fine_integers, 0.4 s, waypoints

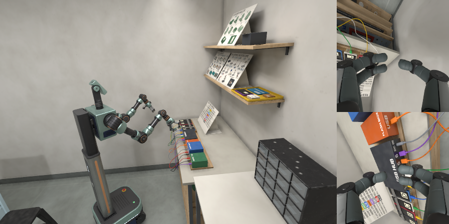R 678 -301 990, 44 -43 -79, -47 64 -61, 19, tips 0 -19 129, 12 18 131, -12 18 130. L 723 189 1062, 49 -2 -87, 16 98 7, 19, tips 0 18 130, 12 -17 131, -12 -18 131. Base. Camera -386 -1522 1800, 58 73 -35, 76 -64 -8
67838,-30104,98995,-8901,25709,-8336,1944,0,-1884,12903,1151,1757,13075,-1152,1782,13042,72259,18937,106237,2349,26229,388,1875,0,1831,12970,1152,-1736,13057,-1151,-1774,13073,0,0,0

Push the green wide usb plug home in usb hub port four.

67853,-30858,98738,-8879,25714,-8273,1986,0,-1896,12900,1152,1724,13060,-1151,1782,13054,72291,18114,106363,2384,26233,474,1892,0,1913,13045,1151,-1727,13067,-1151,-1765,13083,-326,1149,355
